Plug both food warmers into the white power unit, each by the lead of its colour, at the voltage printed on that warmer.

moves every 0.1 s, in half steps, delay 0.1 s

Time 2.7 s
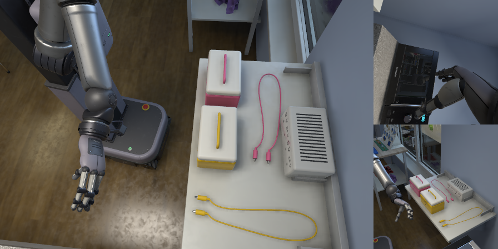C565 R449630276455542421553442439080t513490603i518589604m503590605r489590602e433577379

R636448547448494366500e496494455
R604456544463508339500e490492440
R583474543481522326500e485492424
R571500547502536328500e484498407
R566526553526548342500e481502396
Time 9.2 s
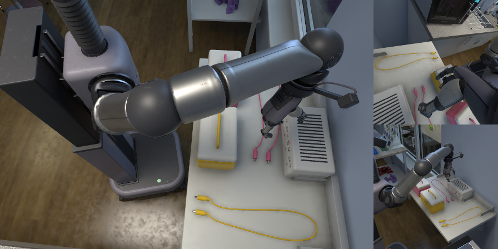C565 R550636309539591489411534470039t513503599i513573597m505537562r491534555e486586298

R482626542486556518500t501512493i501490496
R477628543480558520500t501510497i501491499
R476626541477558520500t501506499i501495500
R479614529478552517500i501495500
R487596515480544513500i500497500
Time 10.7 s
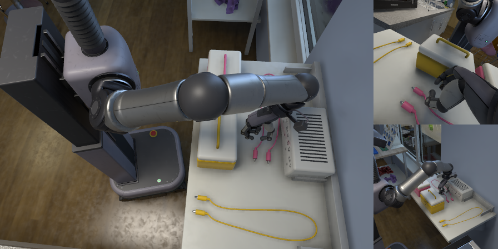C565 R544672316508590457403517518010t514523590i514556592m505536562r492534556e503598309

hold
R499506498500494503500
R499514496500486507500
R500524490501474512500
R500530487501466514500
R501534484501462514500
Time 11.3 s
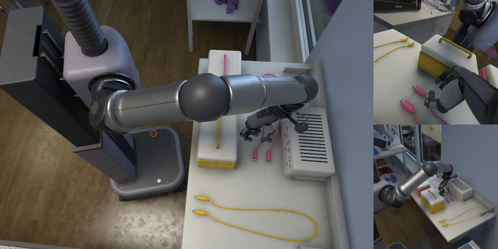C565 R544675315508591458401513510012t514522590i514557592m505536563r492534555e504600310

R501536484499462516500
R502536483499462516500
R501538482498464514500
R501540482498470511500
R501542482499478508500
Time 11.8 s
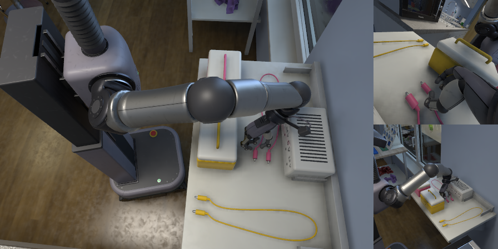C565 R545683311509591460402502483012t514522590i514557592m505536563r492534555e507604311

R500532487
hold
hold
hold
R498500501
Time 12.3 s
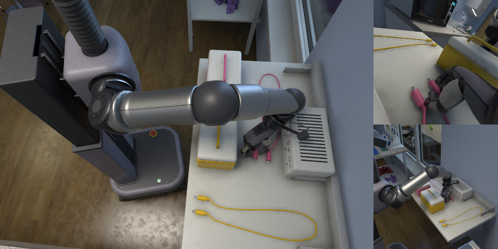C565 R545687309509592461403500478011t514522590i514556592m505536563r492534555e508607311

hold
Rt500505500i500495500
R498496501
hold
Ri500495500
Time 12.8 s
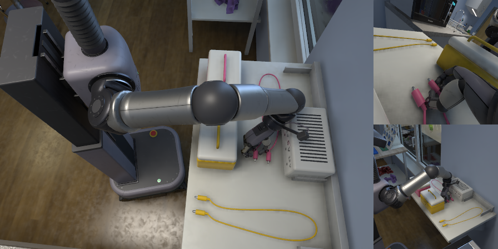C565 R545687309509592461403500478006t514526591i515553592m505536563r492534555e508607311

Rt500497500i500499500
Rt501506496i502491495m500500498r500500499
Rt502516491i503484489m500500497r500500497
Rt503522486i504481485
Rt503520489i503483488m500500497
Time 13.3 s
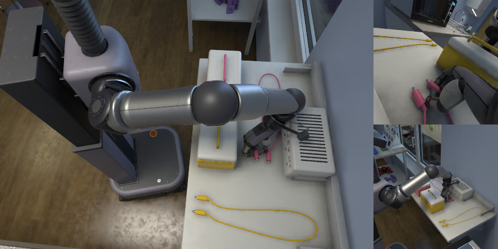C565 R545687309509592461403500478002t514528589i516548590m505536560r492534554e508606311

Rt504520489i503481487m500500497r500500498
Rr500500498
Rm500500497r500500498
R497492502500498500500r500500498
R498470507507494502500
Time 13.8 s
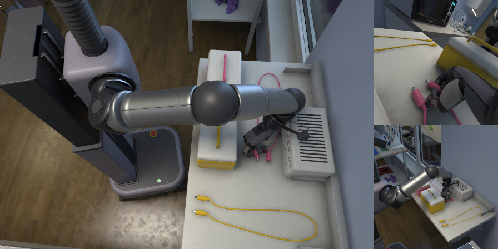C565 R545687309509592461403500478001t513529589i516549591m505537556r492534551e508606311

R498440514516488505500m500500498r500501498e479466489
R494412532524480505500e465448487
R489394551527472502500
R479388571525464496500m500501499r500501498
R467392585524458492500
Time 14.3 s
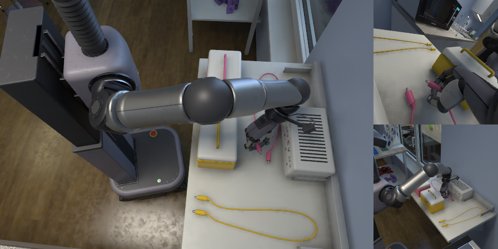C565 R544672316512596475407503464001t513529589i516549591m505537554r492535548e502597309

R448404590520456490500
R431416591517454489500
R410432583513456490500
R393446577510458493500
R379464569505460496500
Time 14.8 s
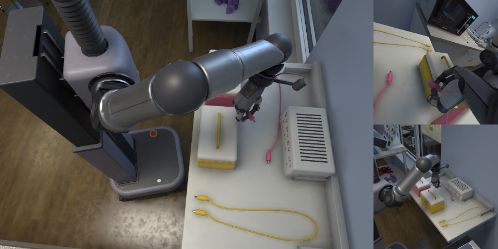C565 R531656334524597492422514439001t514529589i516549591m505538553r492536547e488584307

R373478564500460497500e452472486
R370494564496460501500e476488491
R375508567493460500500e495496506
R387526576490458500500e511494544
R402542590486456498500e534502577
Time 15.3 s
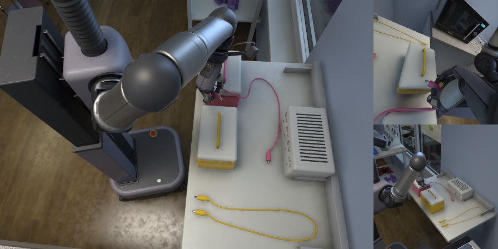C565 R509654346526596497440514421001t514529589i516549591m505538553r492536547e483580307

R426560601485454497500e543510616
R450574609484452495500
R474588608485452494500
R488596602484450492500t505520488m500500499
R496596581487452492500t504521487i505479485
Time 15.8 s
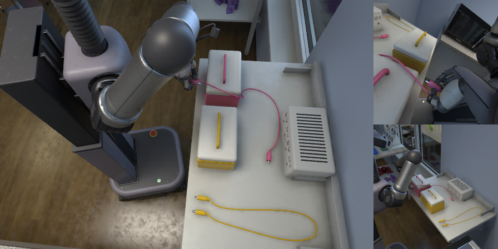C565 R497667365531595495468505405001t514529589i516549591m505538553r492536547e490584334

R501586557490458493500
R501560532494470495500
R501534514
hold
hold
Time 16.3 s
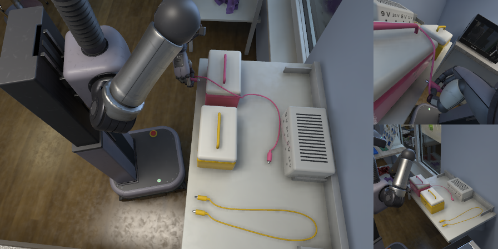C565 R498680374536593496490500400001t514529589i515549591m505537552r492536547e491590348

hold
R498500501
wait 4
R500500500
hold
hold
R500500503500504497500
R502500506499508496500
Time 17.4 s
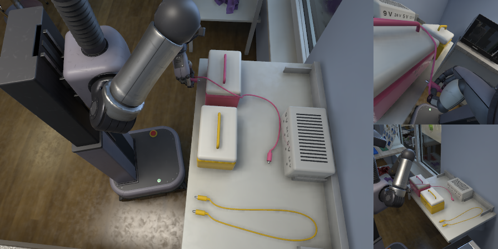C565 R498681374536593497490500400001t514529589i515549591m505537552r492536547e491590349

R504500509499510496500
R504500509499510496500
R503500508500508497500
hold
hold
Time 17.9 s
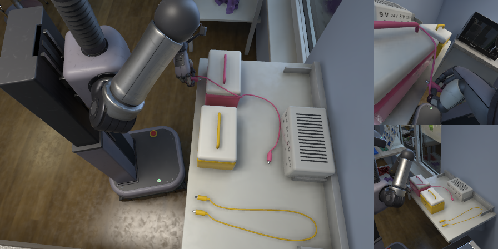C565 R498681376538592494485500401001t514529589i515549591m505537552r492536547e491590350

hold
R557500492
R605500483
R607498482
R572498485499500498500
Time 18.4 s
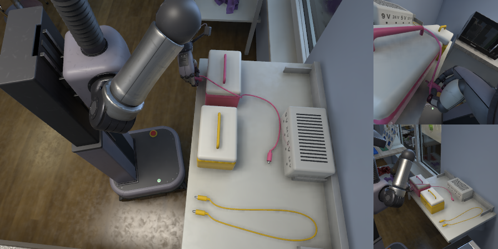C565 R509681374538592494484500401001t512530588i515549591m505537552r492536547e494592347

hold
hold
hold
hold
hold
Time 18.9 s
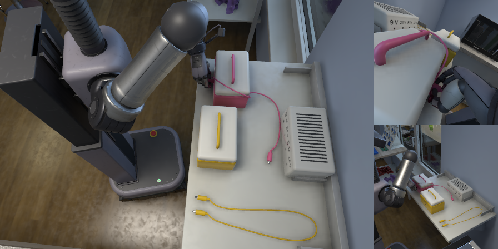C565 R513681373539592494484500401001t512530589i515549591m505537552r492536547e495592346

hold
hold
hold
R491500502
R487500502
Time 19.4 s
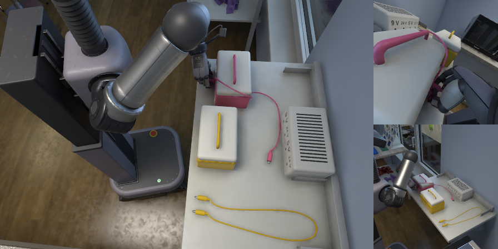C565 R513681373539592494484500401001t513529589i515549591m505537552r492536547e495592346

R484500502
hold
hold
hold
hold
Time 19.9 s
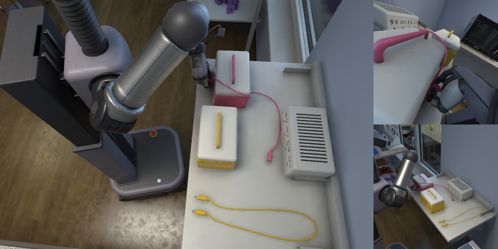C565 R512681373539592494484500401001t513529589i515549591m505537552r492536547e494592346

hold
hold
hold
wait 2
Rt505520488i505480486m500500501
Rt503510495i502489493m500499504r500499503
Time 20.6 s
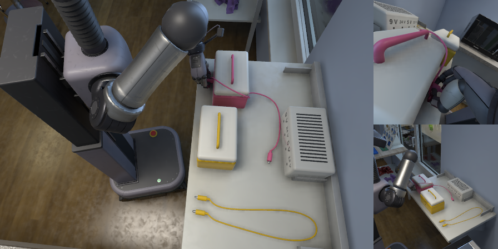C565 R512681373538592494484500401001t513529589i515549591m505537553r492536547e494592346

Rt502497500i500503499m500500505r500498507
Rt501491502i499509500m500498507r500499506
Rt501490503i496510500m500499506r500499505
Rt501491502i497508500m500500505r500500503
Rt501494501i498503500
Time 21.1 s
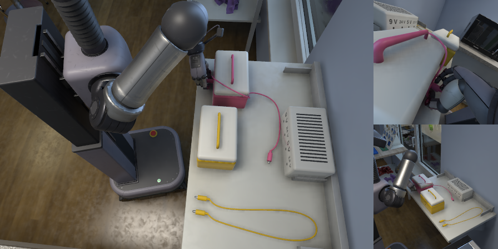C565 R511681373539592494484500401015t514520591i515559591m505536562r492534555e494592346

Rt501496500i499500500
hold
hold
R494488499504504499500
R485464494512510499500t500499500
R473434481522518499500
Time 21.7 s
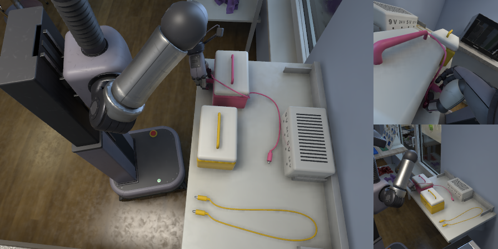C565 R511679373539592495483502402017t514518591i514559591m505537562r492534555e494590345

R461408462530522500500t500501500
R458392442534526502500t500502500
R470386425534528502500t500503500
R496396412530532503500
R534416406522536503500
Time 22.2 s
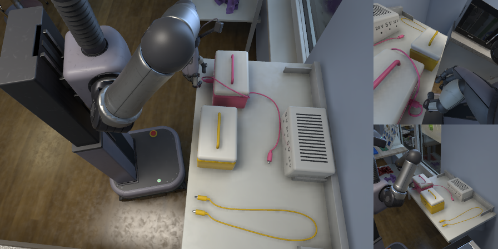C565 R506657361539592509464524410015t514520590i514559591m505537562r492534555e486580318

R569442405514538505500
R593468407506540505500
R607490409501540504500
R611508411497542502500
R609520409493542500500
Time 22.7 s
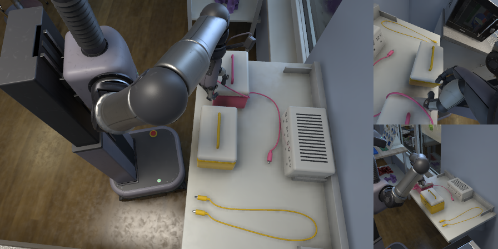C565 R522652344538593504443527423014t514521590i514559591m505537562r492534555e486585300

R605532407490544500500
R601542405487544500500
R596552405486546498500
R589562405484548499500
R581574411483548498500
